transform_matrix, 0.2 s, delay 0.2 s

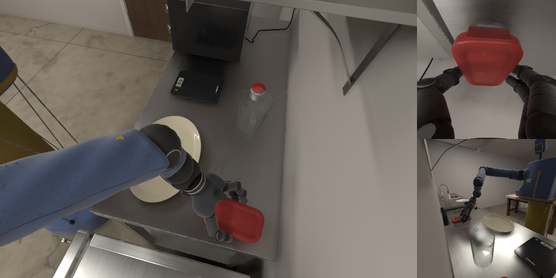R 1022 -129 73, 60 -7 -80, 12 99 0, 92, tips 0 -60 176, 15 55 178, -15 55 178. Camera 970 -301 720, -10 54 -84, 97 23 3
matrix: -0.791 0.120 0.599 1.022 0.095 0.993 -0.072 -0.129 -0.604 0.000 -0.797 0.073; gripper: 0.092; thumb: 0.000 -0.060 0.176; index: 0.015 0.055 0.178; middle: -0.015 0.055 0.178

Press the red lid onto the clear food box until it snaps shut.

matrix: -0.791 0.119 0.600 1.022 0.095 0.993 -0.072 -0.128 -0.604 0.000 -0.797 0.068; gripper: 0.079; thumb: 0.000 -0.059 0.176; index: 0.015 0.054 0.178; middle: -0.015 0.054 0.178
